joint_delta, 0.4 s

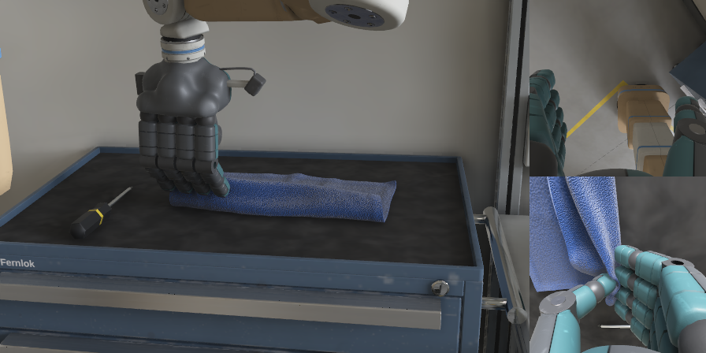R joints -12 65 108 58 -84 -113, 341 -541 57, 6 -7 -100, -58 81 -9, 0, tips 0 -17 179, 43 6 183, 14 6 183, -14 6 183, -43 6 183. L joints 49 13 57 15 -104 97, 652 241 98, 0 0 -100, 0 -100 0, 156, tips 0 97 180, 43 -93 183, 14 -93 183, -14 -93 183, -43 -93 183. Torso joints 728. Camera -586 -41 407, 79 -53 -32, -56 -82 -3

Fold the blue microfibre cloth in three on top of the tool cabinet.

R487445526445482509500t500527486i500489495m500489495r500489495l500489495 L501500499500501500500
